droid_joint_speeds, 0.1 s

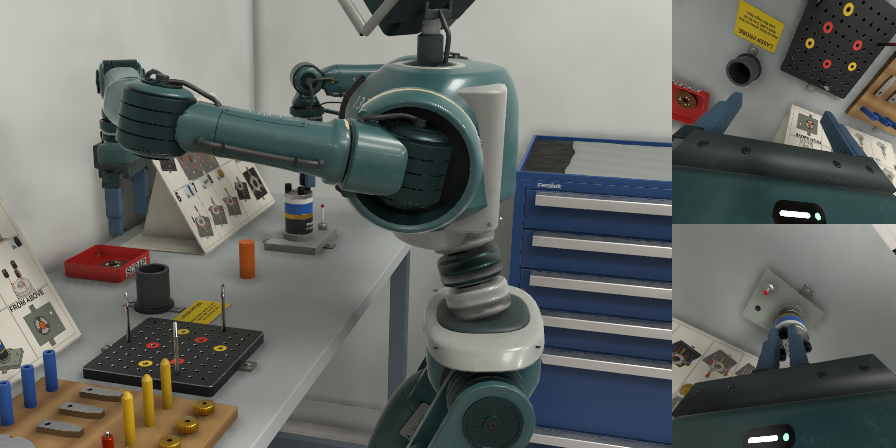R joints 84 107 -83 122 -88 91 158, 272 -472 133, 0 -1 -100, -61 80 0, 13. L joints 102 15 -94 83 -79 91 -113, 483 21 188, 0 0 -100, 0 100 0, 110. Torso joints 403. Base. Camera 28 1324 570, 10 -95 -28, -99 -10 1

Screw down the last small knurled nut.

[0.00, 0.00, 0.00, 0.00, 0.00, 0.00, 0.00, 1.00, 0.00, 0.00, 0.00, 0.00, 0.00, 0.00, 0.00, 0.00, 0.000, 0.000, 0.000, 0.00]
